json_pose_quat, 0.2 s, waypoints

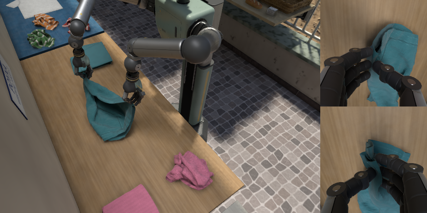R 614 -199 988, 8 0 -100, -100 1 -8, 1, tips 0 -4 141, 23 12 147, 0 14 146, -23 11 147. L 496 176 1034, 14 0 -99, 99 -1 14, 0, tips 0 7 143, 23 -11 147, 0 -11 146, -23 -11 147. Base. Camera 794 883 1898, -35 -53 -77, -83 56 -1
{"right": {"position": [0.614, -0.199, 0.988], "rotation": [0.029, -0.704, 0.710, -0.028], "gripper": 0.001, "thumb": [0.000, -0.004, 0.141], "index": [0.023, 0.012, 0.147], "middle": [0.000, 0.014, 0.146], "ring": [-0.023, 0.011, 0.147]}, "left": {"position": [0.496, 0.176, 1.034], "rotation": [0.049, 0.708, 0.702, 0.052], "gripper": 0.000, "thumb": [0.000, 0.007, 0.143], "index": [0.023, -0.011, 0.147], "middle": [0.000, -0.011, 0.146], "ring": [-0.023, -0.011, 0.147]}, "base": [0.000, 0.000, 0.000]}

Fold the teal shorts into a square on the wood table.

{"right": {"position": [0.629, -0.201, 0.982], "gripper": 0.000, "thumb": [0.000, 0.004, 0.137], "index": [0.023, 0.011, 0.147], "middle": [0.000, -0.003, 0.138]}, "left": {"position": [0.519, 0.176, 1.023], "rotation": [0.037, 0.709, 0.703, 0.041], "thumb": [0.000, -0.003, 0.138], "middle": [0.000, 0.004, 0.139], "ring": [-0.023, -0.012, 0.147]}}
